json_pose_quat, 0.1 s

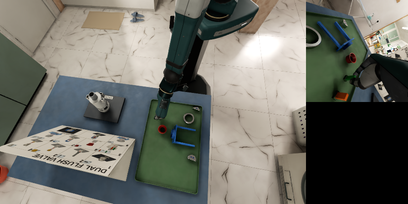R 343 -454 900, -18 -26 -95, 82 -57 0, 1, tips 15 35 125, 16 58 126, 6 44 69. Base. Camera 562 -524 1582, -39 10 -91, 41 91 -7
{"arm": {"position": [0.343, -0.454, 0.900], "rotation": [0.073, 0.876, 0.456, -0.142], "gripper": 0.001, "thumb": [0.015, 0.035, 0.125], "index": [0.016, 0.058, 0.126], "middle": [0.006, 0.044, 0.069]}, "base": [0.000, 0.000, 0.000]}

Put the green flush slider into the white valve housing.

{"arm": {"position": [0.344, -0.453, 0.904], "rotation": [0.075, 0.873, 0.460, -0.144], "gripper": 0.000, "thumb": [0.016, 0.042, 0.123], "index": [0.017, 0.051, 0.124], "middle": [0.006, 0.044, 0.067]}}
